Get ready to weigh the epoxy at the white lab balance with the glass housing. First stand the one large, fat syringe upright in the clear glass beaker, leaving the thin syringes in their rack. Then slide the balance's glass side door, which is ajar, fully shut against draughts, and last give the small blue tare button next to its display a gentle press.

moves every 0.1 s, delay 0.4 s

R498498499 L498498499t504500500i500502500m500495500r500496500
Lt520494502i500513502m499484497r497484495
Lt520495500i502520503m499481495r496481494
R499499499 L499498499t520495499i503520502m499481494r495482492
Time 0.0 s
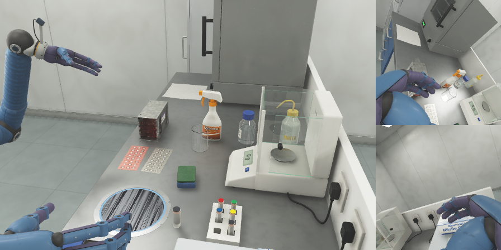C528 R460591344534534588594491467116t515473639i523611642m506611642r489611637e324546236 L408591532583527452463462415116t515527639i523389642m506389642r489389637e298672567

Lt520488500i501520500m499483493r497483491
Lt520485501i499519499m499487495r498486493
Lt519485500i498518498m499490497r499490495
Lt518484498i498516498m500493498r499493497
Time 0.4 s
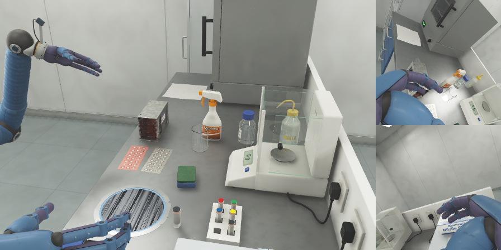C528 R460591344534534588594491467116t515473639i523611642m506611642r489611637e324546236 L408591532583527452463462415116t537521639i525409645m505369637r485369631e298672567

Lt517482496m500494498r499493496
Lt516482495m500493498r499494496
Lt509483497m500494498r499494496
Lt503482499m500494498r500495497
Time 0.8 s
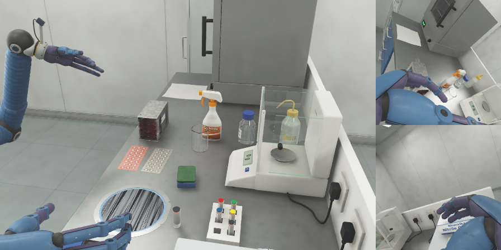C528 R460591344534534588594491467116t515473639i523611642m506611642r489611637e324546236 L408591532583527452463462415096t563503639i523433643m504353632r483353623e298672567

Lt499483500m500494497r500495497
Lt498483500m500494497r500495496
Lt497484499m500494496r499495495
Lt497484499m500494496
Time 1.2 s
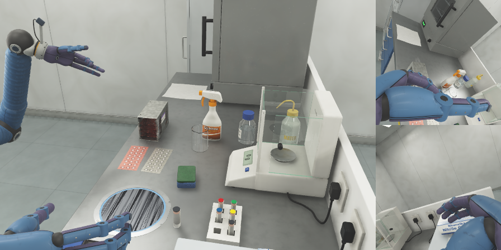C528 R460591344534534588594491467116t515473639i523611642m506611642r489611637e324546236 L408591532583527452463462415074t578480635i523437642m504345629r482344618e298672567

L497496498t497485498m500494496r500498498
Lt497486498m500495496
Lt496485497m500495495
Lt496486497m500495496
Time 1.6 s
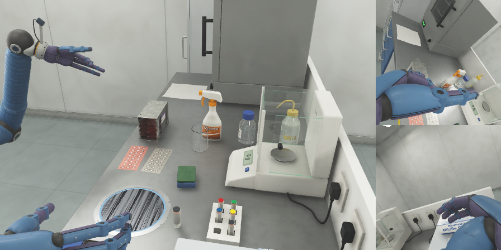C528 R460591344534534588594491467116t515473639i523611642m506611642r489611637e324546236 L408591532583527452463462415059t575461634i523437642m504337625r482339613e298672567

Lt496489497m500497497
Lt498493498
L503501495502501500500
L510505489505504501500t499498500
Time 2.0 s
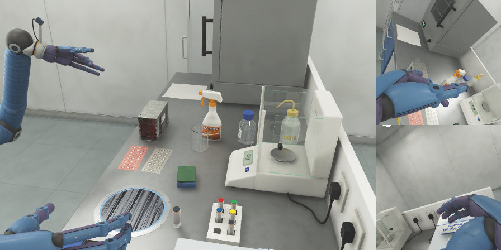C528 R460591344534534588594491467116t515473639i523611642m506611642r489611637e324546236 L407590532583527452463462415044t571443632i523437642m504330619r482337612e299672567

L516509482509506501500
L520512476511508502500t500501500
L523513473513509502500t501502500
L523513472514510502500t501501500
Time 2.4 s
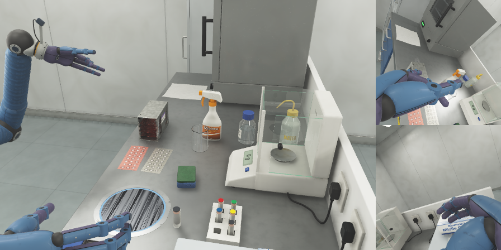C528 R460591344534534588594491467116t515473639i523611642m506611642r489611637e324546236 L410592530582529451461464415036t568433629i523437642m504328617r482337612e299671567

L523513472515511503500t500498500e505480506
L522513473515511503500e506478506
L521512474515511503500t499500500e508478506
L521512475515511502500t500503500
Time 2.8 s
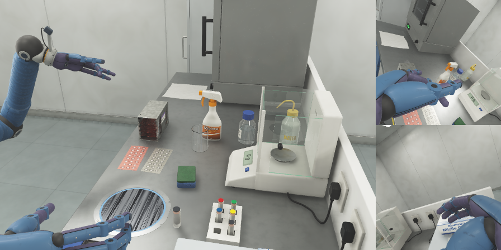C528 R460591344534534588594491467116t515473639i523611642m506611642r489611637e324546236 L419599519574541447451479415037t568434629i523437642m504328617r482337612e301666569

L521510475515511502500t500502500
L520510475514510503500t500498500
L519511475514510503500t499496499
L519511476515511502500t500498500
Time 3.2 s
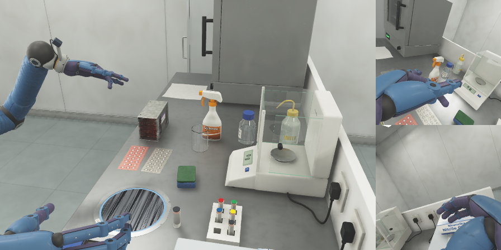C528 R460591344534534588594491467116t515473639i523611642m506611642r489611637e324546236 L428605510564555446440493421035t567433629i523437642m504328617r482337612e304659571

L519510476515511502500t501501500
L519510476515511502500
L519511476515510503500
L519511475515510503500
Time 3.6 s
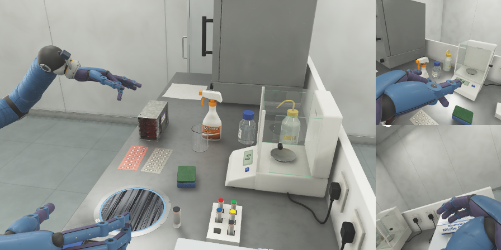C528 R460591344534534588594491467116t515473639i523611642m506611642r489611637e324546236 L437612500553569451428506431034t567431629i523437642m504328617r482337612e310648572

L518510475514511502500
L518511475514511502500t499499500
L518512476515511503500
L519511475515511502500
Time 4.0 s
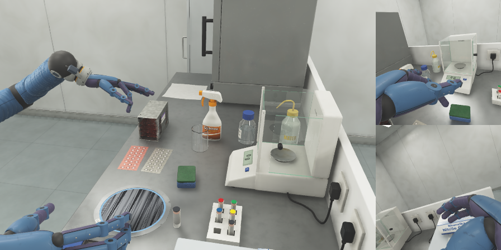C528 R460591344534534588594491467116t515473639i523611642m506611642r489611637e324546236 L446618489540583462416517448035t568433629i523437642m504328617r482337612e322632572

L519512474515510502500
L519513474515510502500e531470486
L519513474514511503500e532472484
L519514473514511503500e533473482
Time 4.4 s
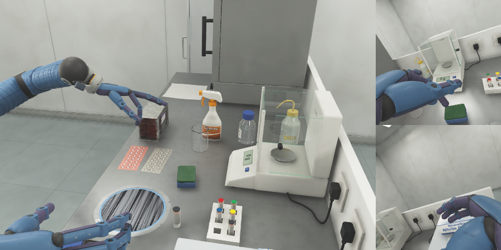C528 R460591344534534588594491467116t515473639i523611642m506611642r489611637e324546236 L454625480531592475408522468035t567432629i523437642m504328617r482337612e332619569

L520513473515511502500
L520515472515511502500
L521516472515510502500
L522518470515511502500
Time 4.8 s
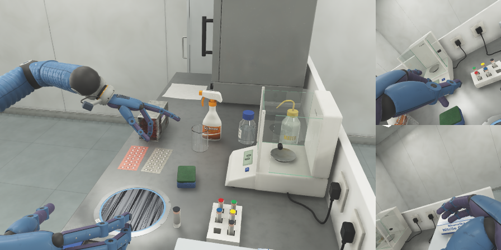C528 R460591344534534588594491467116t515473639i523611642m506611642r489611637e324545236 L463632470524597491403523488034t567432629i523437642m504328617r482337612e345606563

L523520469514511502500
L523522468514510502500e540480465
L522524470511508502500e538487466
L521524472507505501500
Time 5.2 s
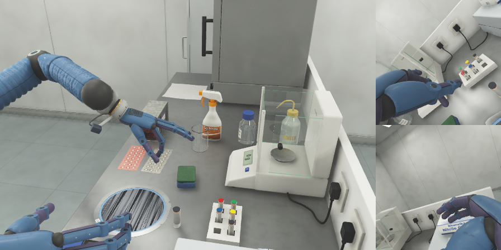C528 R460591344534534588594491467116t515473639i523611642m506611642r489611637e324545236 L473640459520598510402519509034t567432629i523437642m504328617r482337612e360593552

L515522480
R498497500 L508517487
L503509494
L500503498
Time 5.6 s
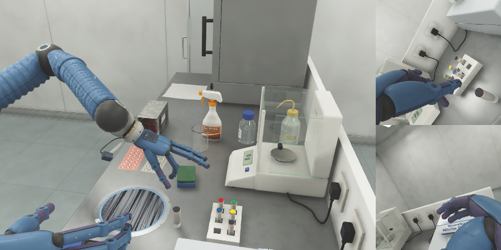C528 R460592344534534588594491467116t515473639i523611642m506611642r489611637e324545236 L483651447518596523403513523034t567432629i523437642m504328617r482337612e376587539

hold
hold
L498505500t500499500
L498512501t500498500
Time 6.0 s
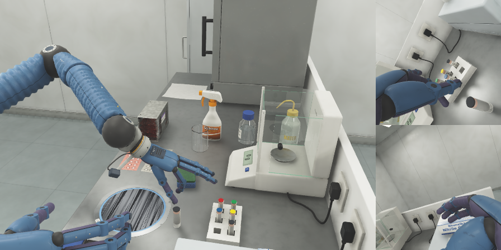C528 R460591344534534588594491467116t515473639i523611642m506611642r489611637e324545236 L486656444518595523404513523034t567432629i523437642m504328617r482337612e380587535

L498516502501501500500
R498498499 L498517501t501500500e505511500
L498518500500500500500t500501500e506509498
L499518500e506502495
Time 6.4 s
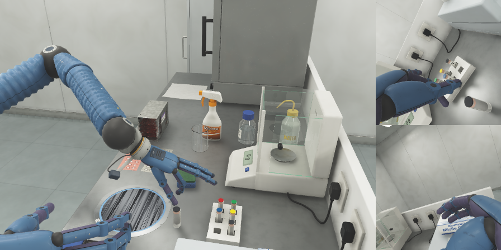C528 R460591344534534588594491467116t515473639i523611642m506611642r489611637e324545236 L486659444519595523404513523034t567432629i523437642m504328617r482337612e380588535

L499513498t500501500e506495492
L498509497e506493491
L498504497t501501501
hold
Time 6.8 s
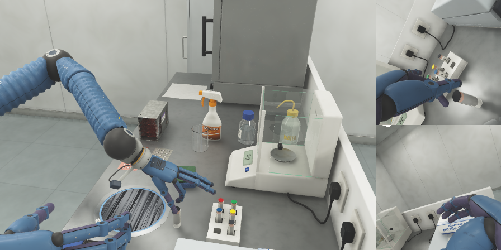C528 R460591344534534588594491467116t515473639i523611642m506611642r489611637e324545236 L486668445518595524404513524034t567432629i523437642m504328617r482337612e381590535

Lt500498500
hold
R499498499
Lt499498500
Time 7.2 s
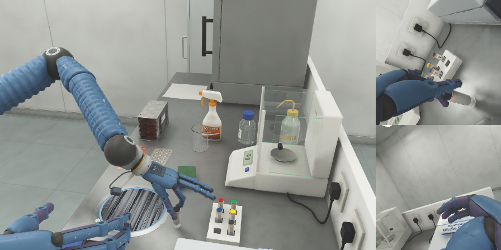C528 R460591344534534588594491467116t515473639i523611642m506611642r489611637e324545236 L485671444518595524404513524035t568433629i523437642m504328617r482337612e382588534

Lt496499502
hold
Lt497502502
Lt497503503
Lt496501502
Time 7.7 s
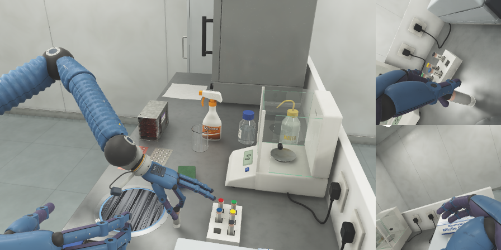C528 R460591344534534588594491467116t515473639i523611642m506611642r489611637e324545236 L485671444518595524404513524033t567430628i523437642m504328617r482337612e382588534

Lt496500502
Lt496501502
Lt496500502
Lt496499501i501500500
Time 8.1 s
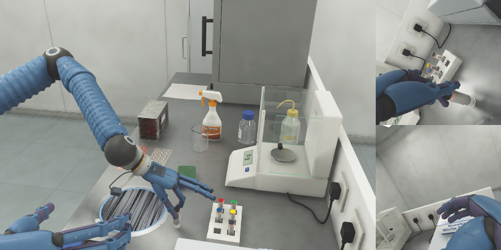C528 R460591344534534588594491467116t515473639i523611642m506611642r489611637e324545236 L485671444518595524404513524035t562433632i523437642m504328617r482337612e382588534

Lt496499501
Lt496499501i502500499
hold
hold
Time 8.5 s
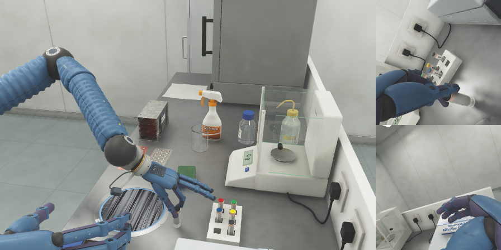C528 R460591344534534588594491467116t515473639i523611642m506611642r489611637e324545236 L485671444518595523404513524036t557433633i522437642m504328617r482337612e382588534

L499490501
L500482503
L501473510
L502468518
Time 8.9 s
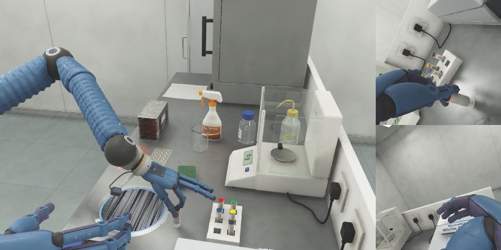C528 R460591344534534588594491467116t515473639i523611642m506611642r489611637e324545236 L485671444518595523404513524037t556434634i523436642m504328617r482337612e382588534

L505467529
L507470538e481504518
L508474544e480508520
L508478547e481510519
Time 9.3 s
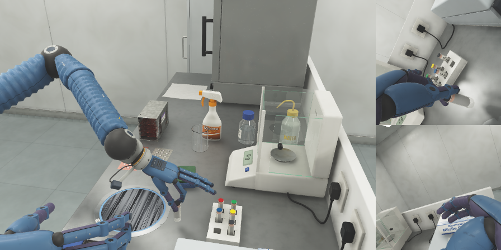C528 R460591344534534588594491467116t515473639i523611642m506611642r489611637e324545236 L486663447518595524404513524038t556435634i524435642m504328617r482337612e378586537

L509481547e482511518
L509485548501501500500
L509486549
L509487549
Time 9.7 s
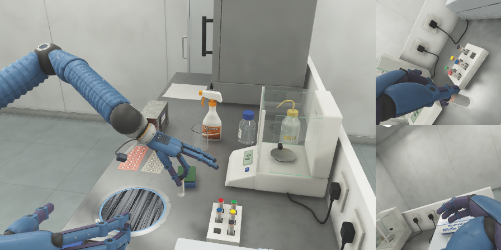C528 R460591344534534588594491467116t515473639i523611642m506611642r489611637e324545236 L489652464518595523404513524038t556435634i524435642m504328617r482337612e368588546

L509489549
L509489549e490513510
L509491550
L509492550
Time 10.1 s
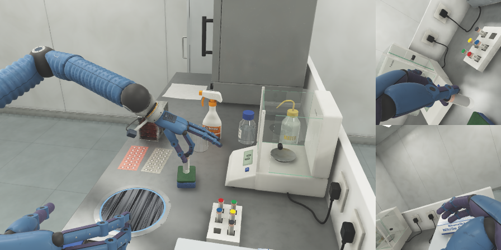C528 R460591344534534588594491467116t515473639i523611642m506611642r489611637e324545236 L493646486518595524404512525038t556435634i524435642m504328617r482337612e360593553

L509492549500501499500
L509493550
L509494550
L509495550e500508502
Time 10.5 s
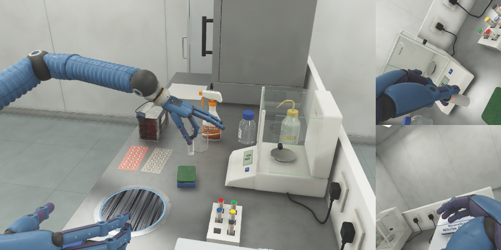C528 R460591344534534588594491467116t515473639i523611642m506611642r489611637e324545236 L497643507518595523404512525038t556435634i524435642m504328617r482337612e354598557

L509496550
L509497549
L508497544
L506499537
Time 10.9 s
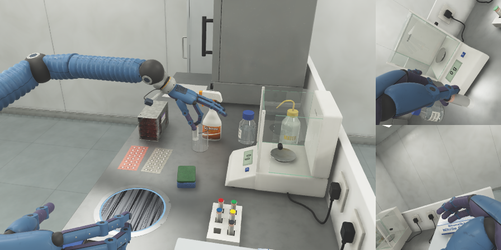C528 R460591344534534588594491467116t515473639i523611642m506611642r489611637e324545236 L501641529519595523404513526038t556435634i524435642m504328617r482337612e351601559

L504501527
L502503518
L501501509
hold
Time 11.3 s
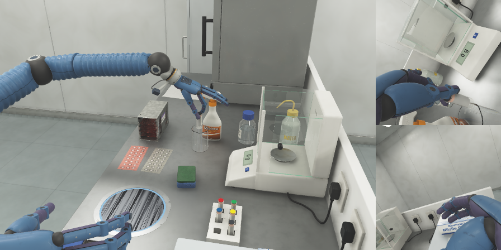C528 R460591344534534588594491467116t515473639i523611642m506611642r489611637e324546236 L505641550519595523404513526038t556435634i524435642m504328617r482337612e352603559

hold
hold
L498498499500501500500
L498500499
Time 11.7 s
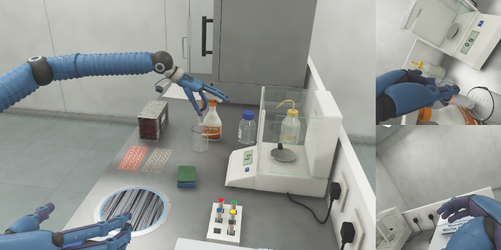C528 R460591344534534588594491467116t515473639i523611642m506611642r489611637e323546236 L507643557519595523404513526038t556435634i524435642m504328617r482337612e352603559

L498507499
L499515499
L499523500
L499527499
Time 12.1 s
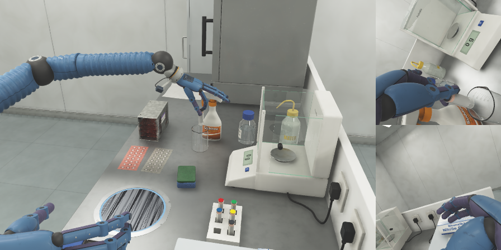C528 R460591344534534588594491467116t515473639i523611642m506611642r489611637e324546236 L507643557519595523404513526038t556435634i524435642m504328617r482337612e352603559

L499526499
L498524499e505510500
L498520500
L498517500
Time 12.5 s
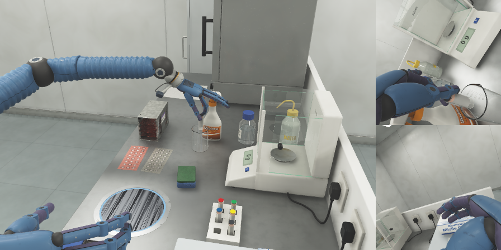C528 R460591344534534588594491467116t515473639i523611642m506611642r489611637e324546236 L507652557519595523404513526038t556435634i524435642m504328617r482337612e352605560

L499514499
L499513498
L498512498
L498510499
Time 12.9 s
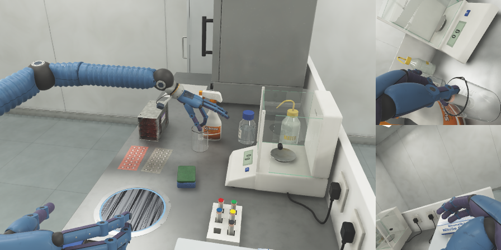C528 R460591344534534588594491467116t515473639i523611642m506611642r489611637e324545236 L507661557519595523404513526038t556435634i524435642m504328617r482337612e352608560

L498505500
hold
L499499499
hold
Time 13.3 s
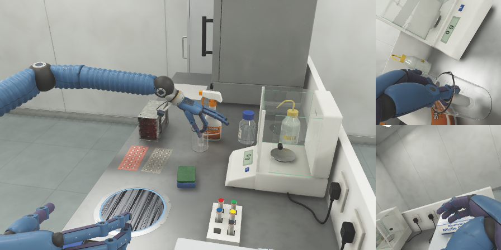C528 R460591344534534588594491467116t515473639i523611642m506611642r489611637e324545236 L507669557519595523404513526038t556435634i524435642m504328617r482337612e352610560

Lt503496497i499503500
Lt504498498
Lt504498498
Lt503498498i500502501
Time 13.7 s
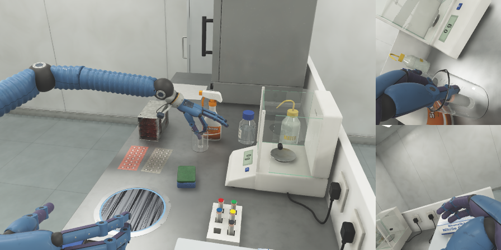C528 R460591344534534588594491467116t515473639i523611642m506611642r489611637e324545236 L507670557520595523404513526038t556434634i524435642m504328617r482337612e353610560

Lt503498498
Lt502500499i500500501
Lt500501500i500499499
Lt499501501i500498499
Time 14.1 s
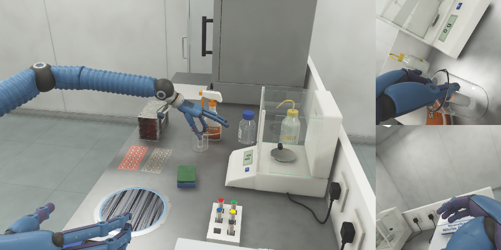C528 R460591344534534588594491467116t515473639i523611642m506611642r489611637e324545236 L507671557519595523404513526034t561432632i523438642m504328617r482337612e353610560

Lt497499500
Lt498499500
Lt499498499
Lt500498499
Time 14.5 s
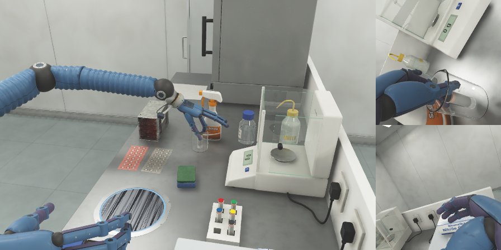C528 R460591344534534588594491467116t515473639i523611642m506611642r489611637e324545236 L507670557519595523404513526032t563431630i523439642m504328617r482337612e353610560

Lt501498499
L498496499t501502501
L498492499t501504502
L499488499t501505502
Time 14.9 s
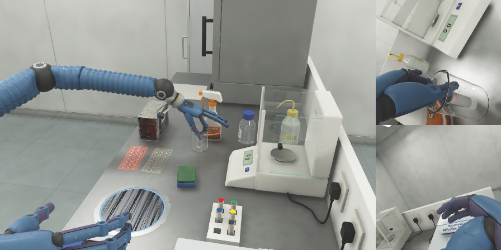C528 R460591344534534588594491467116t515473639i523611642m506611642r489611637e324545236 L507670557519595523404513526032t560429630i523437642m504328617r482337612e353610560

L499485499t501504501
L498483499
L498477499t500501500
L499471499t500499500
L499467499
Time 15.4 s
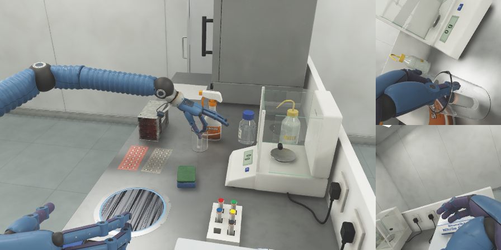C528 R460591344534534588594491467116t515473639i523611642m506611642r489611637e324545236 L507668557520595523404513527035t562433632i523437642m504328617r482337612e352609560

L499468499
L498478500t500502500
L498491500500500501500
Lt500501500
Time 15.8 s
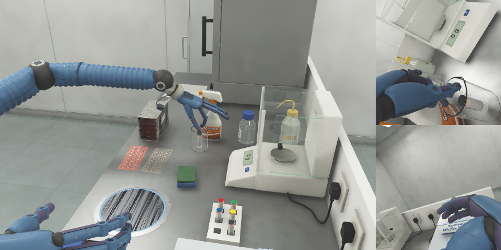C528 R460591344534534588594491467116t515473639i523611642m506611642r489611637e324545236 L507658557520595523405513527037t562434632i523437642m504328617r482337612e352607560

Lt500497499
Lt500497500i500499500
Lt505494496i502485503
Lt514479481i503456501
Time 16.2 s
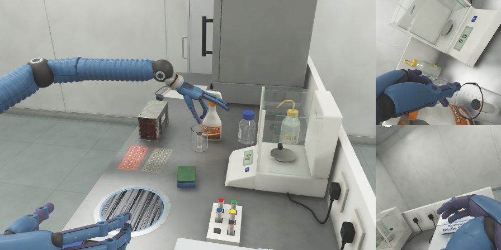C528 R460591344534534588594491467116t515473639i523611642m506611642r489611637e324545236 L507651557519596523404512527038t562435632i523437642m504328617r482337612e352605560

Lt511461464i504427486
Lt497457461i502429473
Lt488470473i500457476
Lt488486489
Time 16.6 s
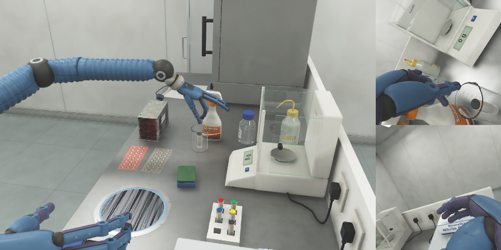C528 R460591344534534588594491467116t515473639i523611642m506611642r489611637e324545236 L507651557519596523404512527038t566430629i524427644m504328617r482337612e352605560

Lt492495498i500491491
Lt497503504i496507507m500510510r500502502
Lt497518512i489546528m499559530r501526520
Lt489536515i489587531m500616509r505592523
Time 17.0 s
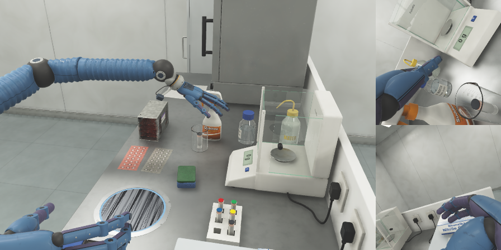C528 R460591344534534588594491467116t515473639i523611642m506611642r489611637e324545236 L507652557519596523404512527030t568383585i526348620m504328617r482337612e352605560

Lt474551508i494590516m502618457r508623478
Lt464553498i500561499m504569435r508591440
Lt472536491i500526495r504534439
Lt487516494i501511496
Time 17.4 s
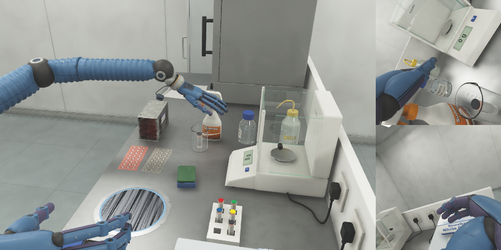C528 R460591344534534588594491467116t515473639i523611642m506611642r489611637e324545236 L507652557519596523404512527017t562386590i521360630m504348634r482345619e352605560

Lt495506497i500506497
L499497497t498503499m500500498r500500498
L499495489501500499500
L500493479501501498500
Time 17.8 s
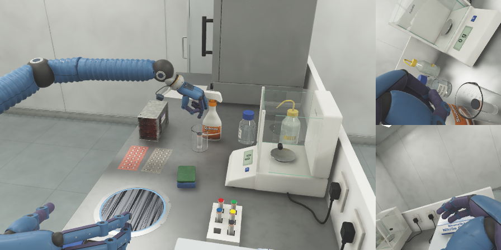C528 R460591344534534588594491467116t515473639i523611642m506611642r489611637e324545236 L507652557519596523404512527000t525449592i515453644m507466583r491468575e352605560

L501490468502501496500
L502489459503502496500e505497496
L505487453503502495500
L507487450503502494500
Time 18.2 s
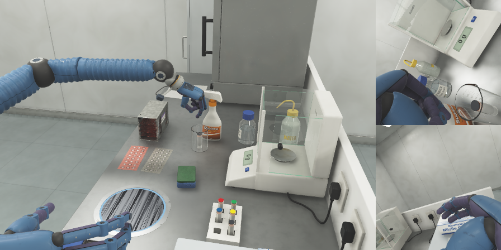C528 R460591344534534588594491467116t515473639i523611642m506611642r489611637e324545236 L507651555519595523404513527000t522453591i515458642m507466581r492468571e352605560

L509486449504502493500
L510486449504503493500
L512485449504503493500e521487484
L514486450504503493500e523488482
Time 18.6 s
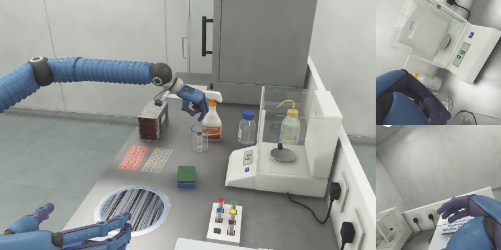C528 R460591344534534588594491467116t515473639i523611642m506611642r489611637e324545236 L510647537527593527406518530000t522453591i515458642m507466580r492468571e355602558

L516487451505502493500e525486479
L517487452505502492500e526488478
L518486452504503492500
L520487454504503492500
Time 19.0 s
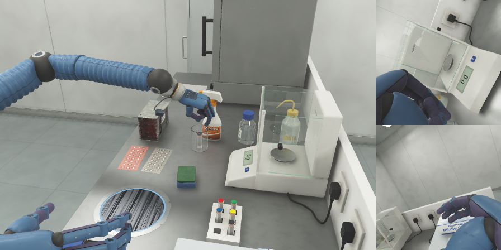C528 R460591344534534588594491467116t515473639i523611642m506611642r489611637e324545236 L516641516537588531410525535000t522453591i515458642m507466580r492468571e362596552

L523485454505503492500
L524487455505503493500
L526487456504503493500
L528487458504502493500e532498466
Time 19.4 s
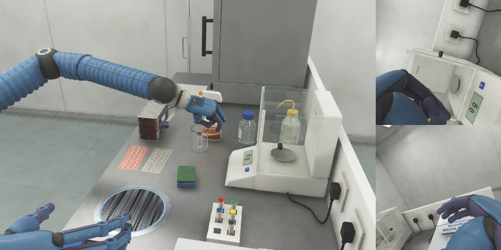C528 R460591344534534588594491467116t515473639i523611642m506611642r489611637e323545236 L525637496547581535414532540000t522453591i515458642m507466580r492468571e373590543

L530488460504502493500
L532489462504502493500
L535489465504503493500
L538490468503502494500
